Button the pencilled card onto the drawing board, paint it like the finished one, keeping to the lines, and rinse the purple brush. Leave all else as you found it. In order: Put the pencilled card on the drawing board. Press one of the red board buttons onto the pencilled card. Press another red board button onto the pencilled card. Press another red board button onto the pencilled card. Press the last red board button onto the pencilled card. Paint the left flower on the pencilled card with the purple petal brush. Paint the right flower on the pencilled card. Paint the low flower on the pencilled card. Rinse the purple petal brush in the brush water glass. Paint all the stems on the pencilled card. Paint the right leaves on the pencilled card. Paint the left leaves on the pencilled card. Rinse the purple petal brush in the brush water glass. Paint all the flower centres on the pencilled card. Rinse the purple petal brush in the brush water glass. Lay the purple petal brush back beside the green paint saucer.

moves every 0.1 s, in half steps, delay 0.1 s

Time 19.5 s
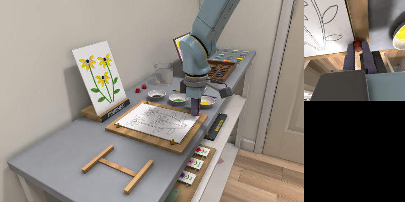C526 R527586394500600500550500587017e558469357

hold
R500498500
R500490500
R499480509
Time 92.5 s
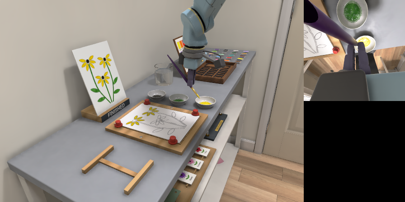C526 R526571417494600504551499586007e563465366

R402498434e468536450
R402502434e466540454
R404506438e466544461
R409510438e467548467
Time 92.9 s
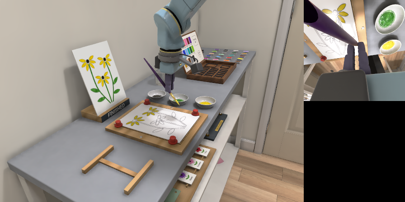C526 R506570403495600505551499586007e557472354

R424514448e471544474
R442516460e476538482
R465514477
R480510487
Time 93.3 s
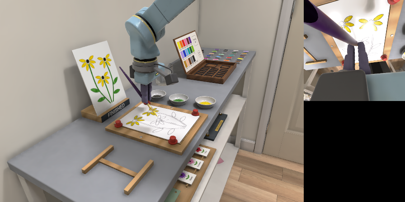C526 R490573391495600505551499586007e550482348

R492504495
hold
R500500500
hold
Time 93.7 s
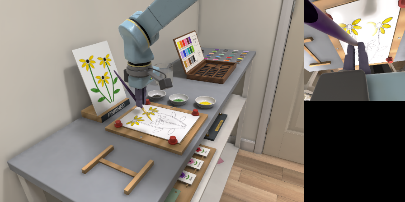C526 R487574389495600504551499586007e549484348

hold
R500502500
R501506503
R502510504
R505512508
R511508517
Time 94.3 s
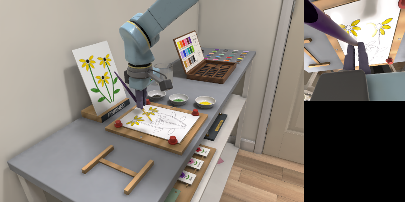C526 R487575390495600504551499586007e549484348

R514506523
R506502509
R497502486
R490500479
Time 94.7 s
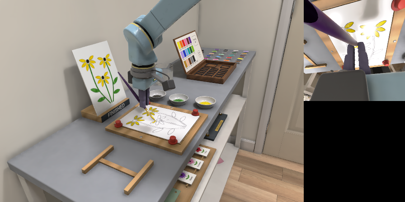C526 R489576392495600504551499586007e549484350

R487500487
R484500492
R484500492
R495500504
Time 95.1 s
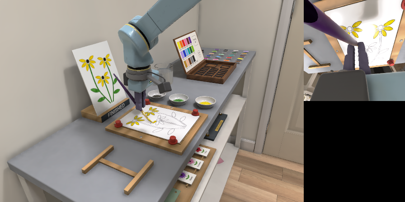C526 R486576389495600505551499586007e548485348

R508500517
R516500520
R516498515
R514492504
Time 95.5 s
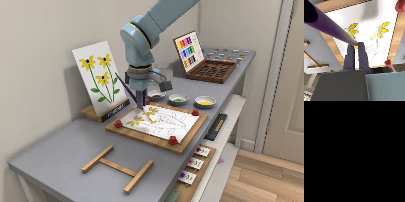C526 R487577392495600504551499586007e548485350

R512488496
R511492486
R511496483
R507504485
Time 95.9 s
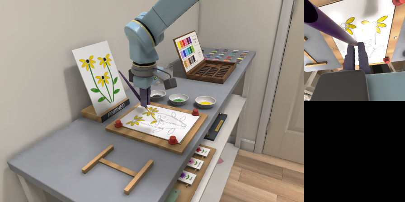C526 R490575391495600504551499586007e550482349

R499510487
R489510483
R485506479
R497502493
